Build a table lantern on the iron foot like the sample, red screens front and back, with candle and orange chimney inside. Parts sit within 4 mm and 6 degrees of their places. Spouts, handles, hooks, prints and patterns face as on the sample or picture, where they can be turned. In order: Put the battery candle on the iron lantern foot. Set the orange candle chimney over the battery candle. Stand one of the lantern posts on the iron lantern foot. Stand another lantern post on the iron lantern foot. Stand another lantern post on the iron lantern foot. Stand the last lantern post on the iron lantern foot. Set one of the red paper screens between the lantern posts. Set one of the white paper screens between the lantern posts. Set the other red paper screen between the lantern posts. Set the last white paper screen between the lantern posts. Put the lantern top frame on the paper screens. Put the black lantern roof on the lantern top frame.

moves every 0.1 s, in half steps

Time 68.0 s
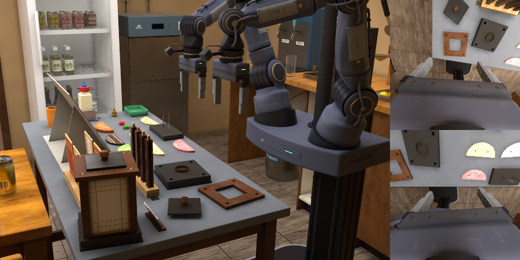C518 R499585622501600499449501586110e547495676 L525576542500600500449500586110e601497546

R503498501 L503498501
R503492501 L503494501
R503480501e500482500 L503480501e500482500
R502462499e499464498 L503462501e500464500
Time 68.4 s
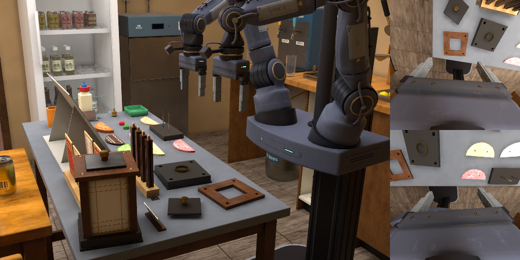C518 R500582622501600499449501586110e547494677 L525573542500600500449500586110e601496546

R502450499e499454498 L501450502e500454500
R503450501e500456500 L503450501e498456501
R501456502e500456500 L502454499e497458499
R501470502e495460496 L502468499e496460498
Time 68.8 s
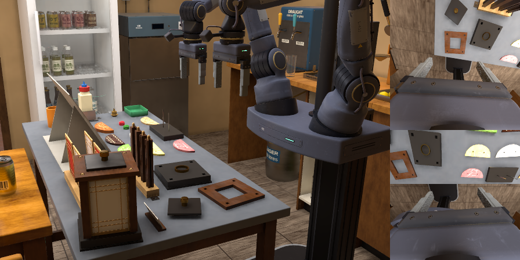C518 R499572622501600499449501586110e547484677 L525563542500600500449500586110e601487546

R503486501
hold
hold
hold
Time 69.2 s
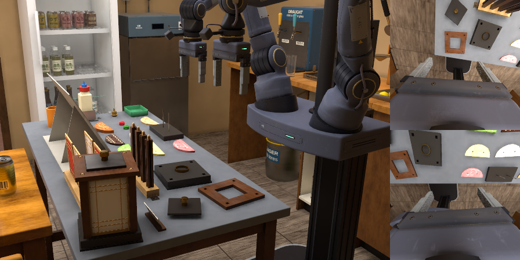C518 R499571622501600500449501586110e547481676 L525562542500600500449500586110e601484546

hold
B500499501
B503494507
B507484518
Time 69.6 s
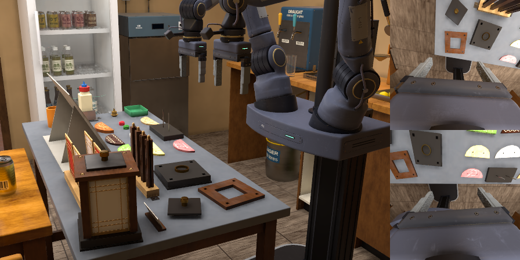C518 R499571621501600500448501585110e546481677 L525562542500600500447500585110e600484547

B512472530
R496502505 B517462540
L497498507 B522453550
B525446558
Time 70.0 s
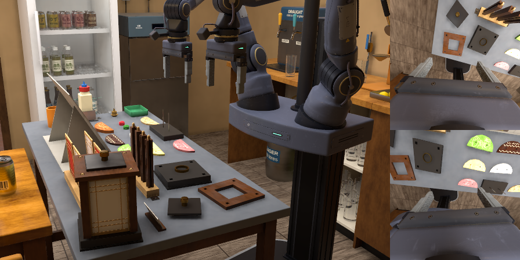C518 R484571617501600500438501578110e526481678 L520562542500600500437500578110e595484555

B526443562
B529440566
B529440567
B528441565
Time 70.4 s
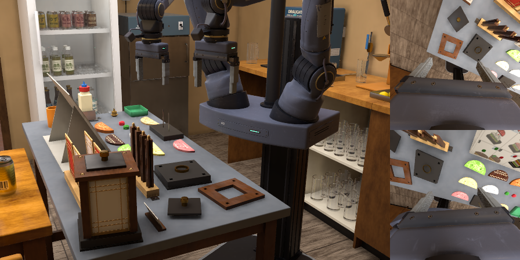C518 R463571608501600500424501565110e494481675 L513562541500600500423500564110e585484568

B526446560
B524450554
B519458545
B514467536
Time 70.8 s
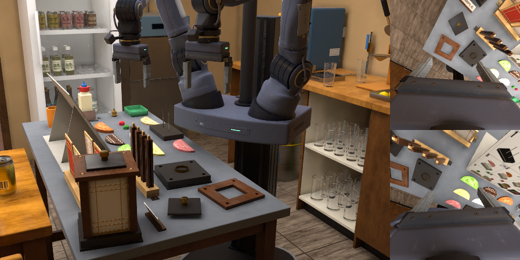C518 R449572598501600500415501553110e468481669 L508562539500600500415500552110e575484577

B509479524
B505489513
hold
hold
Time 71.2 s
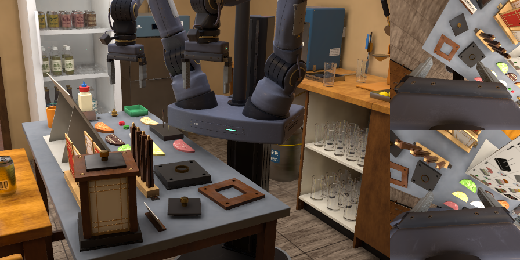C518 R447571595501600500413501550110e461481666 L508562538500600500413500549110e572484579

hold
hold
hold
hold
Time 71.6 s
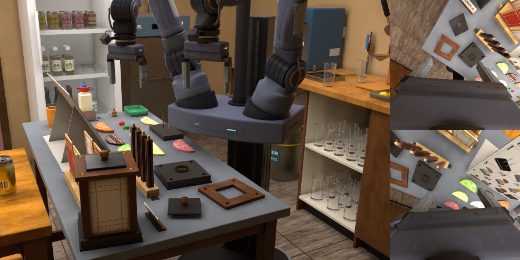C518 R447571595501600500413501550110e461481666 L508562538500600500413500549110e572484579

hold
R480498532500492500460 L536498500
R456498562497482499460 L572498496
R443498582496478498460 L597498495
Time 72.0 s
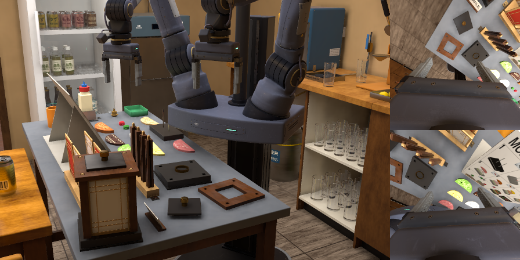C518 R441571603501600499409502542109e462481671 L517562538500600500413500549110e577483581

R439498590497474499500 L605498494
R436500592499474498460 L609498491
R434500590499474498471 L609498491
R433498591497474499500 L610500493
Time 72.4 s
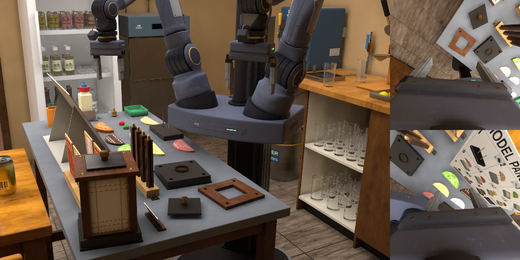C518 R427571622503600497403504525067e468481681 L540562535500600500413500549110e592481588

R436498589497474499500 L607500495
R436498592497474499500 L608498494
R434498593497472499500 L609498491
R434498593498472501500 L610498493
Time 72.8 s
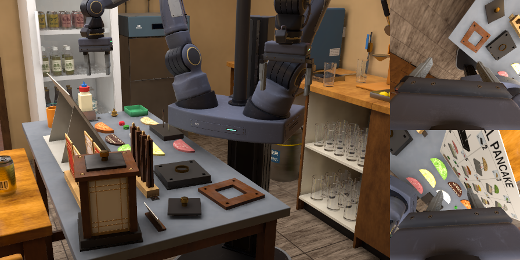C518 R413571642505600494400505505060e471481684 L563562534500600500413500549110e601481597

R436500589498474501500 L608500494
R434500590496474500500 L607500493
R434498590496474500500 L604498492
R436498589497474499500 L597498495
